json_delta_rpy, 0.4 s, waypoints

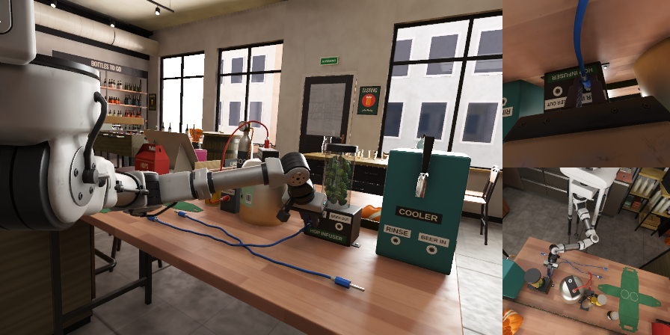R 893 64 62, 64 11 -76, -18 98 0, 16. Camera 203 -344 327, 71 69 -15, 70 -71 6

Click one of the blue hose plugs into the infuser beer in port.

{"arm": {"position": {"x": 19.9, "y": 6.1, "z": 0.7}, "rotation": {"roll": 0.3, "pitch": -2.0, "yaw": 0.2}, "grip": 0.00}}
